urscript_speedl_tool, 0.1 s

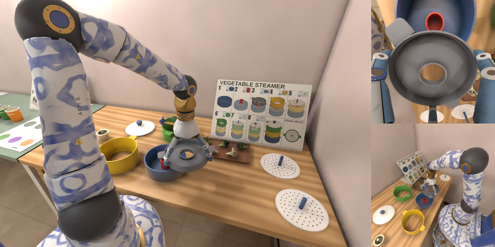R -9 429 516, 0 100 -1, 79 1 61, 142, tips 0 -89 142, 77 43 142, -76 43 143. Base. Camera 540, -2 51 86, 100 3 0

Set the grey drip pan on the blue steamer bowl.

speedl(in_tool([0.130, -0.089, 0.000, -0.03, 0.00, 0.71]), a=5)
rq_move(0)
set_thumb([0.000, 0.000, 0.000])
set_index([0.000, 0.000, 0.000])
set_middle([0.000, 0.000, 0.000])
set_base([0.000, 0.000, 0.00])
